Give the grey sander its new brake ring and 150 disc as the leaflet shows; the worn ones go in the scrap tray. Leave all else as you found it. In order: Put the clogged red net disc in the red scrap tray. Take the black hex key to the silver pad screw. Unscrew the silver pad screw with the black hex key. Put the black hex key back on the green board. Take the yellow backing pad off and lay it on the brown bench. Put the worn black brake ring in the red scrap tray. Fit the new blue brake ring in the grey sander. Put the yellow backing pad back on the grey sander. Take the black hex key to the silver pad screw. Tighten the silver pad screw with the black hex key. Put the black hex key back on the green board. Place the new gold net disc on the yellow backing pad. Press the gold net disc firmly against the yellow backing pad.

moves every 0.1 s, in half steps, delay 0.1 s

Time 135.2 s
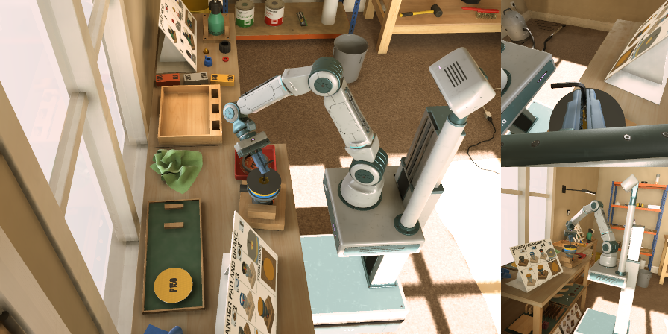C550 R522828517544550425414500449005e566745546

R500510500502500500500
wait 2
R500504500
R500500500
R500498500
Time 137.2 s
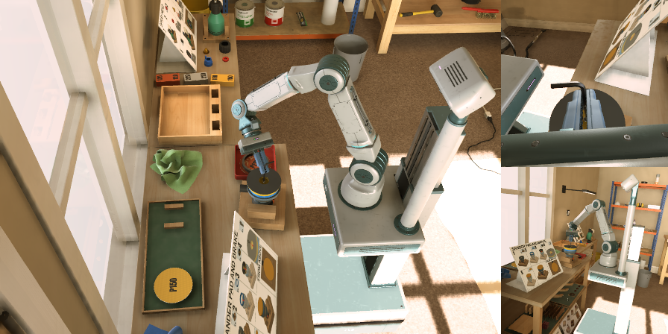C550 R522828517532550419407500463005e570743546

hold
R500504500
R500500500
R500498502
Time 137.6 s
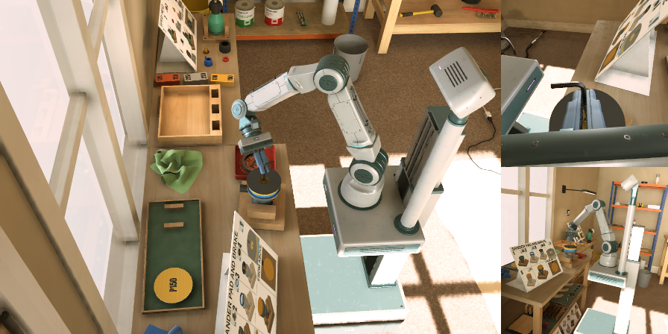C550 R522828517532549419407500463005e570743546

R502500504
R502504502
R502510502e493502495
R500508500
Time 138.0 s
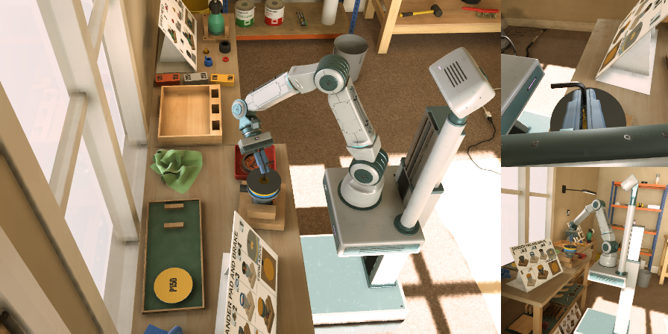C550 R522828517532550420407500463005e570743546

hold
hold
R500502500
R500498500502504500500
R498496500502516500500
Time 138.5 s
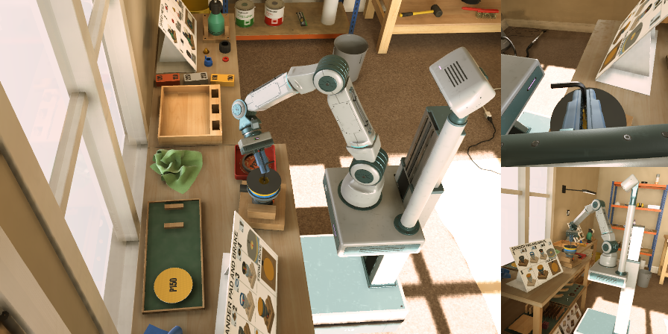C550 R522828517533550420407500463005e569743545

R498498500500528500500
R500504500500524500500
R500510500
R498508500500502500500
